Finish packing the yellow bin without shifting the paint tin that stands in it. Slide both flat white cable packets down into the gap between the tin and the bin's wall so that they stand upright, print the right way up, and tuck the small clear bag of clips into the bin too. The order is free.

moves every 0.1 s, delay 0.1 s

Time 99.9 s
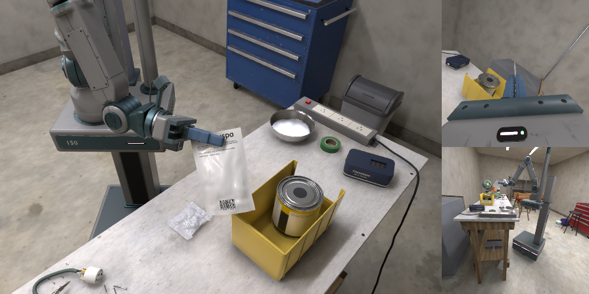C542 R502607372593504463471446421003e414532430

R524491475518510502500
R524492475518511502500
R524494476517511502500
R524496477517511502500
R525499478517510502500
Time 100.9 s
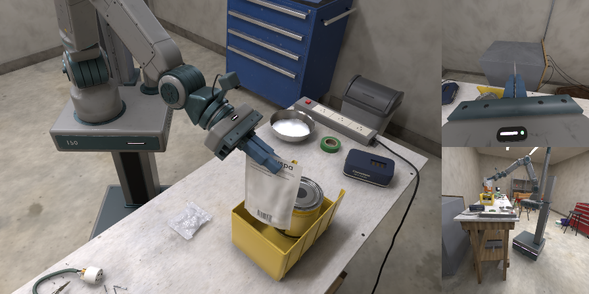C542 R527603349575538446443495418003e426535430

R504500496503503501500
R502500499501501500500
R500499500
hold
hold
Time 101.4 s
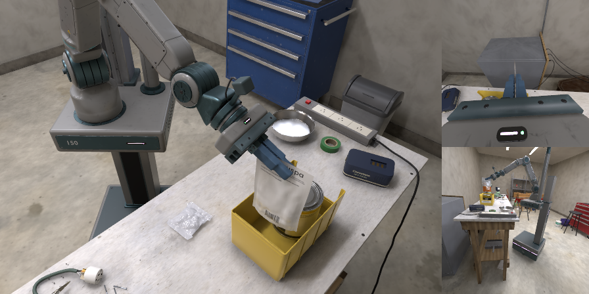C542 R530603347572542445439500421003e429536429

R498509498
R497520496e511505498
R497535497e521509499
R499544500e530512500
R498550500e534515499
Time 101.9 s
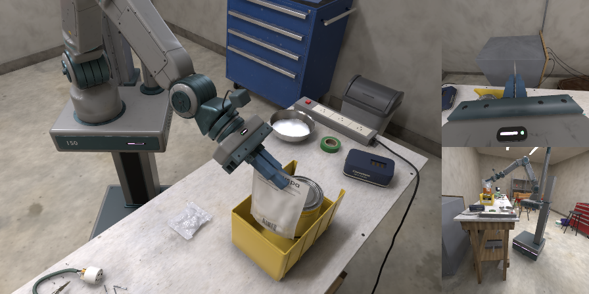C542 R529610346572542445439500420003e433538428

R498548498e531518495
R497544498
R497537498
R497527498
R498519499
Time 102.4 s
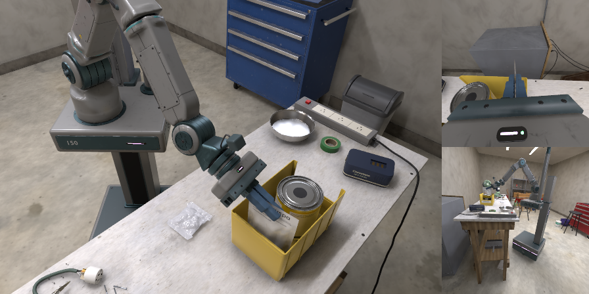C542 R528633345572542445439500420003e446546425

R499510500
R500506501501500500515
hold
hold
hold
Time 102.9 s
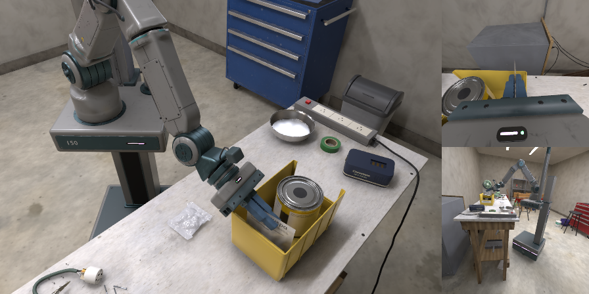C542 R528639345572542445439501420003e448549423

hold
hold
hold
hold
hold
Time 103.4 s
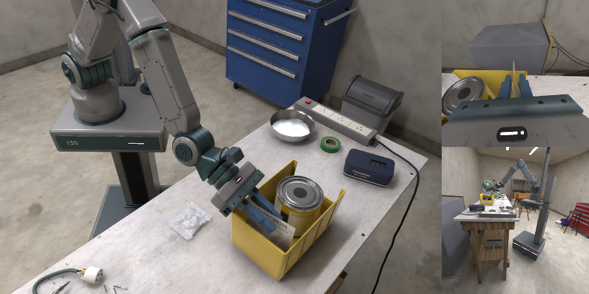C542 R528639345572542445439501420018e448549423

hold
hold
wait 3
R499498500
R496491502
R492482505
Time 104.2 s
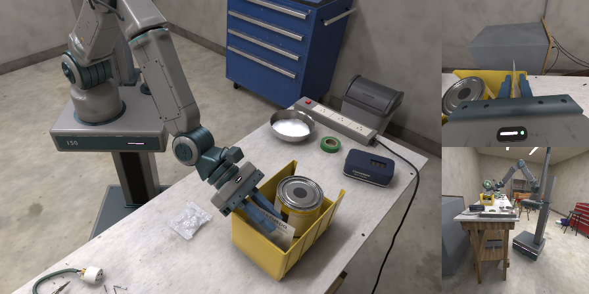C542 R528638345572543445439501420018e448549423

R488472511499500501500
R485468516499498502500
R484477526499494506500
R484490535500490509540
R486502543500487512540
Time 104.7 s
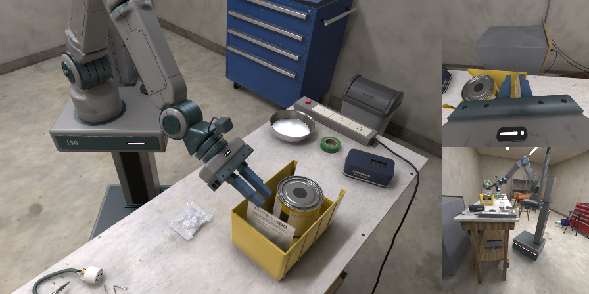C542 R521627353572546448443497418018e439539430

R486507546499486514540
R486510548499485515540
R487511548499485515540
R487512547500485514500
R488513547500485514500
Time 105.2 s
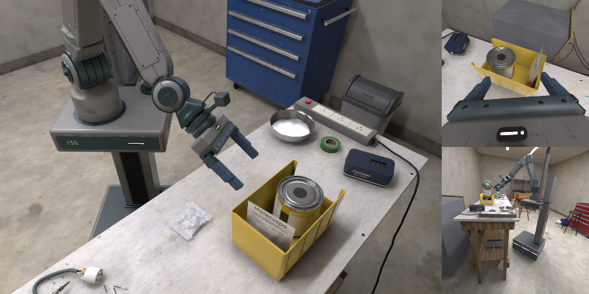C542 R515631377570562465467484407110e429532438

R488513544500485514500
R489512541499486513500
R490511538499487512500
R490511537499488511500
R490512537499488511500
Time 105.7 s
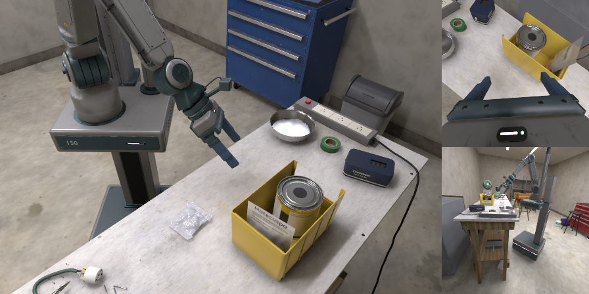C542 R509636397561577480494479402110e422529442

R488514540500487513500
R487514544500486514500
R486514546499485515500
R486514545499485515500
R486514544499485515500
